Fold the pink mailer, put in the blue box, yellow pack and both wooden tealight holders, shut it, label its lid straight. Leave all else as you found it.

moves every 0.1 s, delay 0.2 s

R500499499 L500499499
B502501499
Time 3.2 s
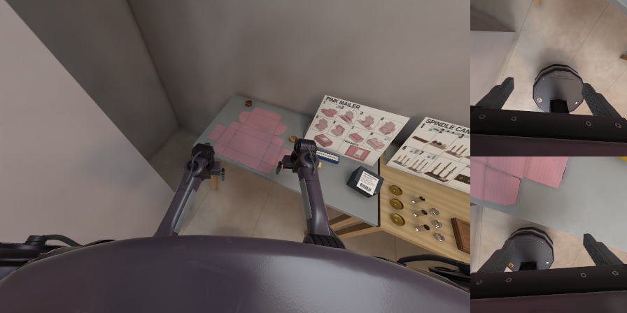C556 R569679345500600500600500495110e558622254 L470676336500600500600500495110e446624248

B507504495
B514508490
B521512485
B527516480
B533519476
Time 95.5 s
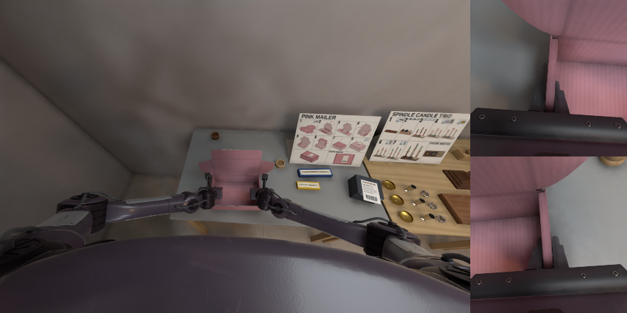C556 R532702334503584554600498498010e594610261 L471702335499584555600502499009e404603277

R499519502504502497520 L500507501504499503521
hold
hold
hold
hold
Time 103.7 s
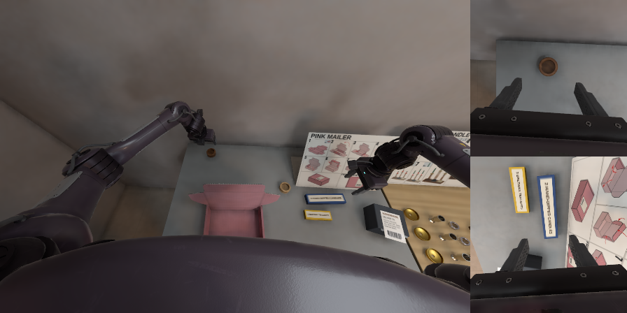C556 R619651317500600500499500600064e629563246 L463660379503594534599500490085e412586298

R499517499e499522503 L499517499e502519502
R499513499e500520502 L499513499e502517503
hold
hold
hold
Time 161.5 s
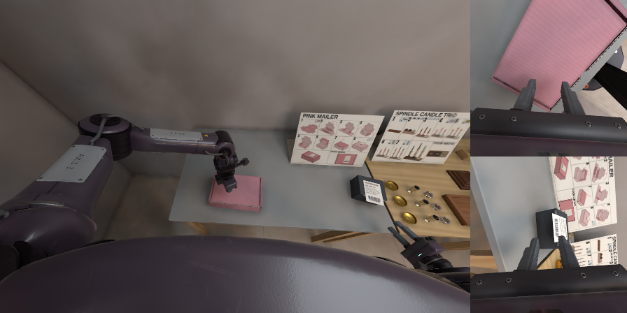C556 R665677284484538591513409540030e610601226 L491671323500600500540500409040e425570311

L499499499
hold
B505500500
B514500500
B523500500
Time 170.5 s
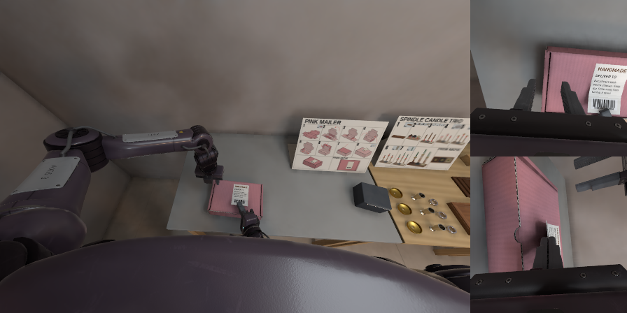C556 R504680307467538586505409542000e582616211 L474670328500600500599500488040e411573304

hold
hold
R501499496
R504497484
R510494471500500500517 L504500499
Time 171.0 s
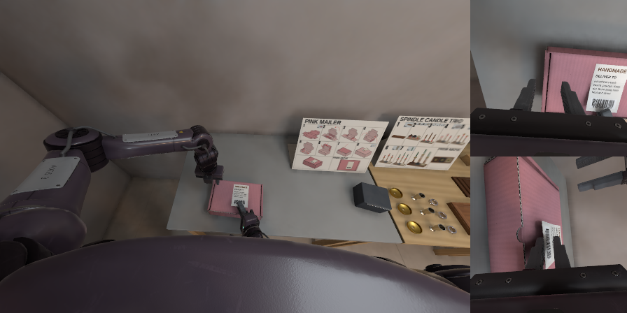C556 R504680306467538586505409542014e582616211 L474670328500600500599500488040e411573303

R523487467 L521504497
R536481471500500500532 L540509495e534509511
R543479479 L549512495e543510512
R546480487501501501528 L550512496501500500500
R548481495e539469506 L548512496
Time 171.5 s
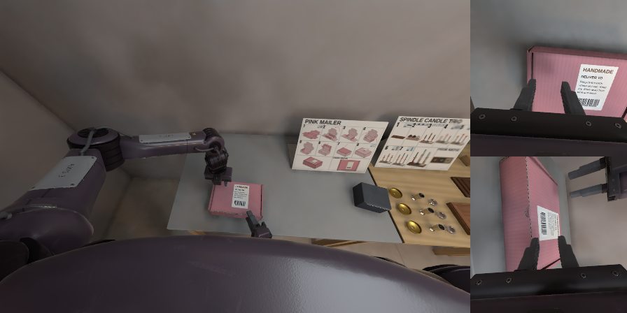C556 R517674293467539586504410542037e593608205 L486673327500600500599500488040e419576307

R548481500500500500512 L544510496
R548482503 L526506496
R545483503 L507501498
R526489501 L498499499500500499500
R506496500 L497499499
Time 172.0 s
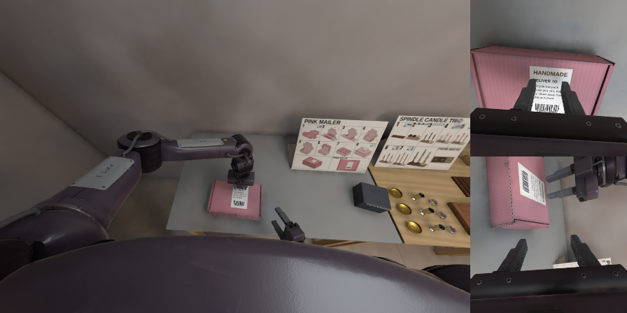C556 R543664291467539586505410543069e614588207 L506678325499600500599501488040e439581309

hold
hold
hold
hold
hold
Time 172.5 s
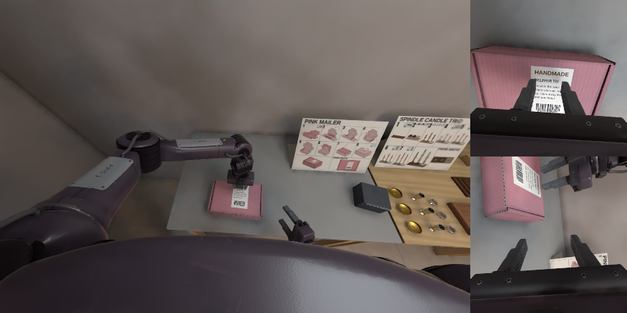C556 R548662292467539586505409542069e619583210 L506678326500600500599500488040e439581309

R497499499
hold
hold
hold
hold
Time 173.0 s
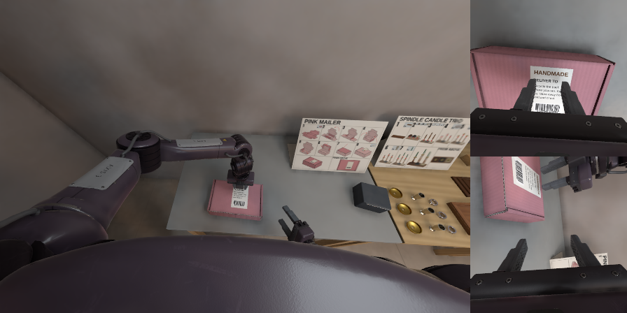C556 R547662292468538586505409542069e618583210 L506678325500600500599500488040e439581309

L501509500
L502518501
L501518500
L500512500
L499506499
L499504498
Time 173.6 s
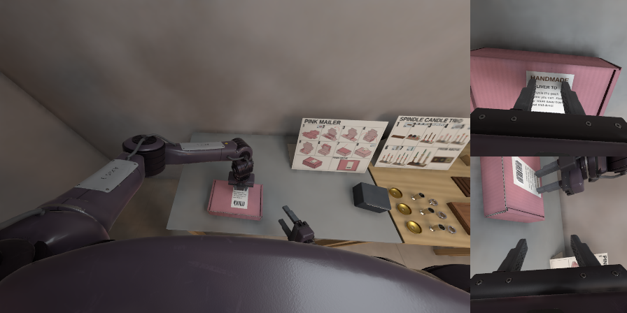C556 R547662292468538586505409542069e618583210 L507684326500600500599500488040e442584307

L499498497
L498493493
L497494481e493498501
L495500470
L496506478
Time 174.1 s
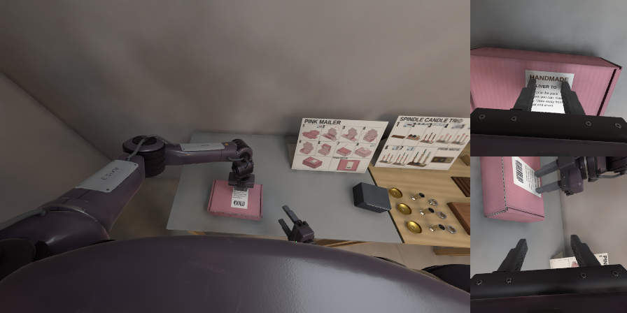C556 R547662292468539586505410542069e618583210 L507683325500600500599500488040e441584307

L498509492
L499506499
L499504499
L499499498
L499494494
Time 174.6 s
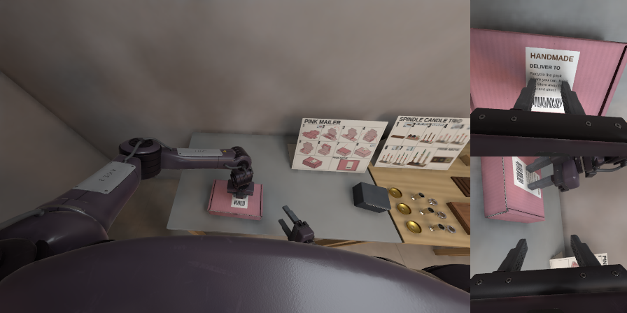C556 R547662292468538586505409542069e619583211 L506685318500600501599500488040e439585307

L497494481
L496499471
L496507478
L497510492
hold
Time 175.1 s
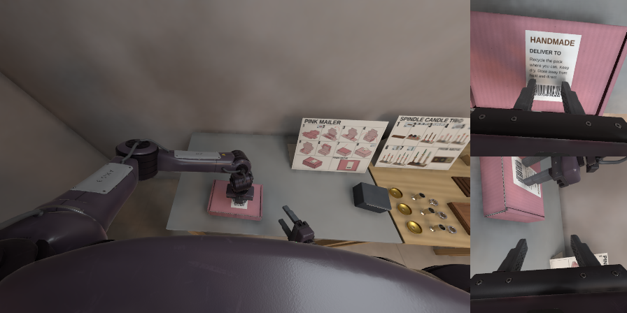C556 R547662291468539586505409542069e618583210 L505683310500600500599500488040e436587305

L499504500
L499499498
L499493497
L499492497
L499496498
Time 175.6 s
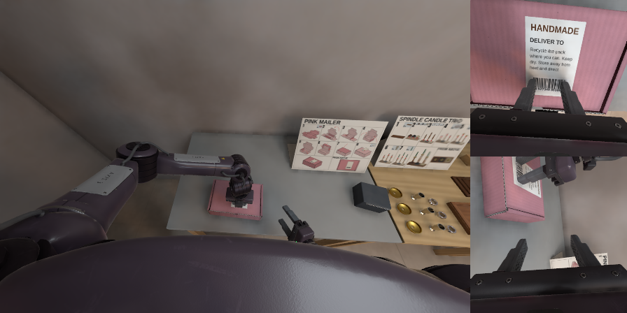C556 R547662292468539586505409542069e618583210 L505685308500600500599500488040e436588305

hold
hold
L484487507500500500507e486488504
L468475514500500500513e470480505
L460474518e463479502
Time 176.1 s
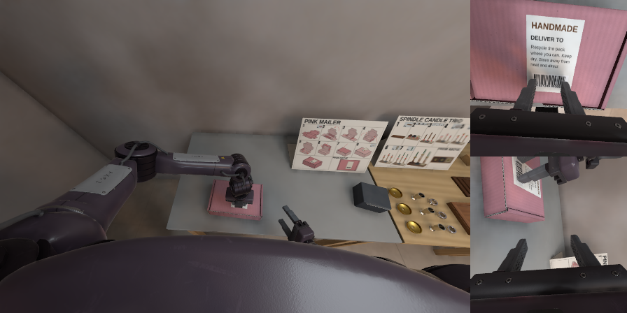C556 R547662292468538586505409542069e619583210 L505683307500600500599500488040e435587306

L458479519500500500512
L459483521
L459486522500500500506
L459487523
L459487523500500500505
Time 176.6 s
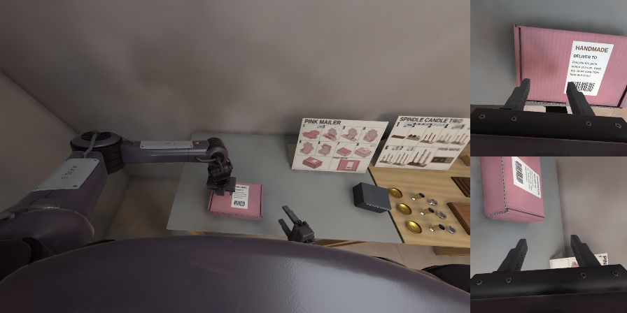C556 R547662292468538586505409542069e619583210 L485671318500600501599500489059e416577305

L459487523
L461488521e480484492
L475493512
L492498503
hold
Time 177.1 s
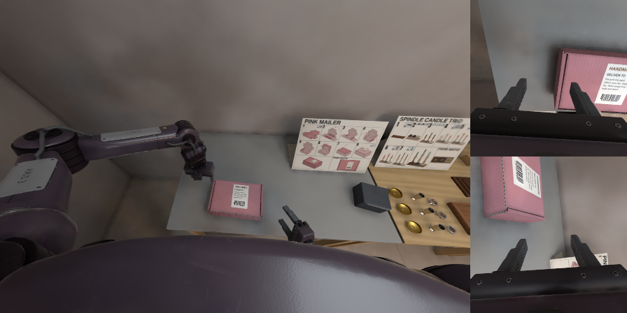C556 R547662292468538586505409542069e619583210 L462664330501600500599499488070e401568299

L501499499
hold
hold
hold
hold
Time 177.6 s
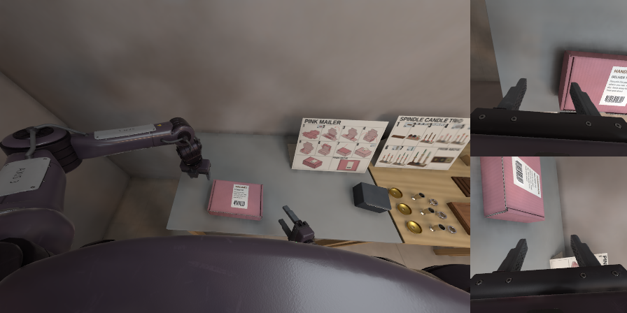C556 R547662292468538586505409542069e619583210 L460664331500600500599500488070e400568299

hold
hold
hold
hold
hold
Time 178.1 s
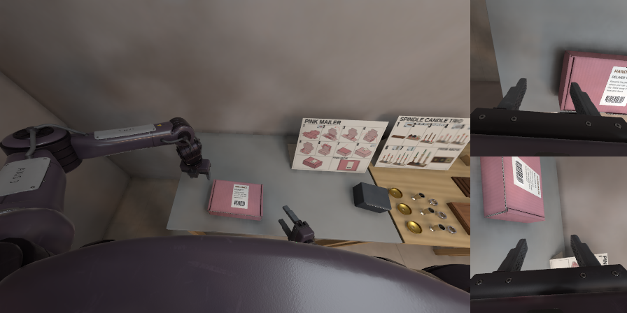C556 R547662292468539586505409542069e619583210 L460664332500600500599500488070e400568299

hold
hold
hold
hold
hold
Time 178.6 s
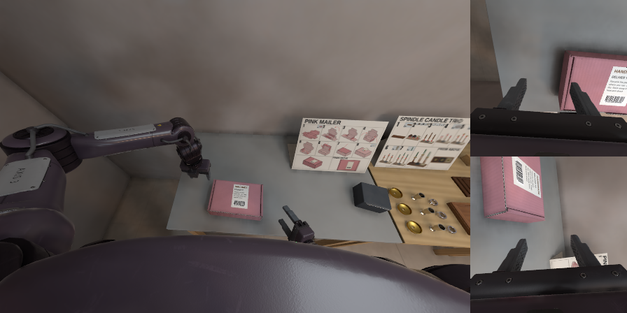C556 R547662292468539586505409542069e619583210 L460664331500600500599500488070e400568299

done
